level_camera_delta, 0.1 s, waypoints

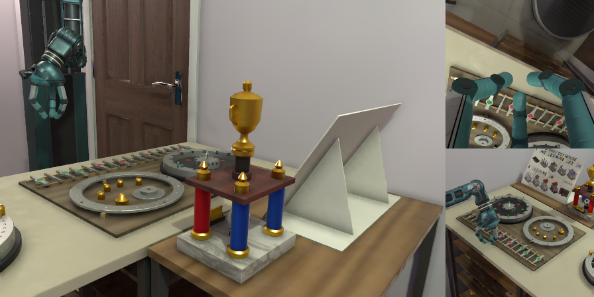R -538 188 1119, 1 100 -2, 69 1 72, 23, tips 0 -20 152, 17 10 153, -17 10 153. Base. Camera 353, 1 24 97, 100 -5 0

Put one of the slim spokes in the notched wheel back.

R503502497501501500499t500499500i500500500m500500500 B577502535
